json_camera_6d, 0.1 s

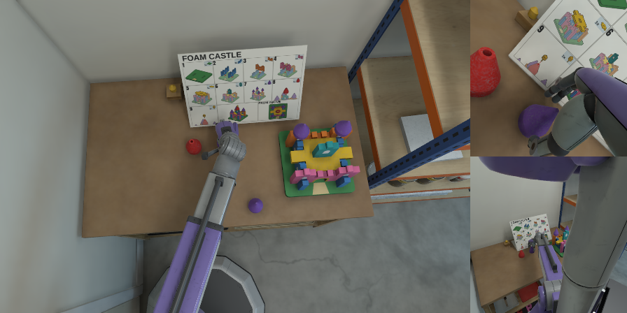R -44 -64 1204, 0 28 96, -20 -94 28, 64, tips 15 8 122, 24 87 123, 6 87 122, -9 32 78, -18 32 71. Base. Camera 2004, 0 -28 -96
{"arm": {"position": [-0.044, -0.064, 1.204], "rotation": [-0.979, 0.194, -0.053, -0.201, -0.940, 0.276], "gripper": 0.064, "thumb": [0.015, 0.008, 0.122], "index": [0.024, 0.087, 0.123], "middle": [0.006, 0.087, 0.122], "ring": [-0.009, 0.032, 0.078], "little": [-0.018, 0.032, 0.071]}, "base": [0.000, 0.000, 0.000]}

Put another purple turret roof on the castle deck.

{"arm": {"position": [-0.044, -0.060, 1.221], "rotation": [-0.979, 0.195, -0.052, -0.202, -0.940, 0.277], "gripper": 0.064, "thumb": [0.015, 0.008, 0.122], "index": [0.024, 0.087, 0.123], "middle": [0.006, 0.087, 0.122], "ring": [-0.009, 0.032, 0.078], "little": [-0.018, 0.032, 0.071]}, "base": [0.000, 0.000, 0.000]}
